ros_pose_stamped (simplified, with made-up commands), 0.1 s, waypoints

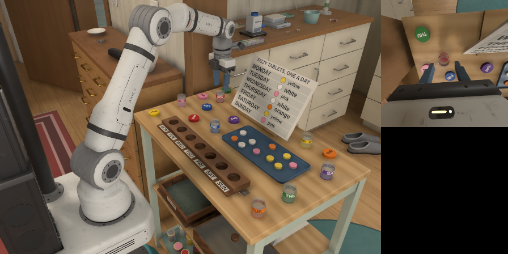R 635 198 74, 0 0 -100, 0 -100 0, 51. Base. Camera -87 -713 627, 45 71 -54, 84 -54 -2
pose: {position: {x: 0.6352, y: 0.1979, z: 0.0743}, orientation: {x: 1.000, y: 0.001, z: 0.001, w: 0.000}}
gripper: {position: 0.0508}
base: {forward: 0.0000, left: 0.0000, turn_left: 0.000}

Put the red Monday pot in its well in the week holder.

pose: {position: {x: 0.6360, y: 0.1980, z: 0.0726}, orientation: {x: 1.000, y: 0.002, z: 0.001, w: 0.001}}
base: {forward: 0.0004, left: 0.0000, turn_left: 0.000}
